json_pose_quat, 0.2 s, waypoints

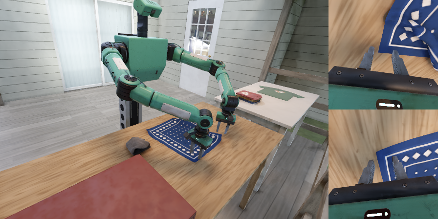R 733 -122 843, -4 0 -100, -100 -4 4, 40. L 690 195 837, -3 -1 -100, -87 -50 3, 40. Base. Camera 1084 -690 1391, -66 61 -44, 65 75 7
{"right": {"position": [0.733, -0.122, 0.843], "rotation": [0.014, 0.722, -0.692, -0.013], "gripper": 0.040}, "left": {"position": [0.690, 0.195, 0.837], "rotation": [0.012, 0.865, -0.501, -0.010], "gripper": 0.040}, "base": [0.000, 0.000, 0.000]}

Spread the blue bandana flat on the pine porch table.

{"right": {"position": [0.735, -0.122, 0.840], "rotation": [0.011, 0.723, -0.690, -0.010]}, "left": {"position": [0.689, 0.194, 0.838], "rotation": [0.011, 0.863, -0.506, -0.012]}, "base": [0.000, -0.001, 0.000]}
